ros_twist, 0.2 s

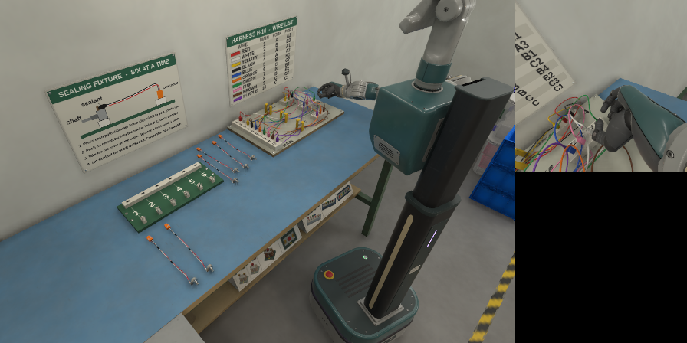R 691 -126 874, 50 71 -49, 82 -57 0, 7, tips 18 31 107, 18 63 108, 6 43 72, -10 42 64, -22 39 59. Base. Camera -473 777 1608, 68 -33 -65, -45 -90 -1

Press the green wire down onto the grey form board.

twist: {linear: {x: -0.017, y: -0.005, z: 0.160}, angular: {x: -0.05, y: 0.00, z: 0.04}}
gripper: {position: 0.007}
thumb: {thumb_x: 0.000, thumb_y: 0.000, thumb_z: 0.000}
index: {index_x: 0.000, index_y: 0.000, index_z: 0.000}
middle: {middle_x: 0.000, middle_y: 0.000, middle_z: 0.000}
ring: {ring_x: 0.000, ring_y: 0.000, ring_z: 0.005}
little: {little_x: 0.000, little_y: 0.000, little_z: 0.000}
cmd_vel: {linear: {x: 0.000, y: 0.000}, angular: {z: 0.00}}
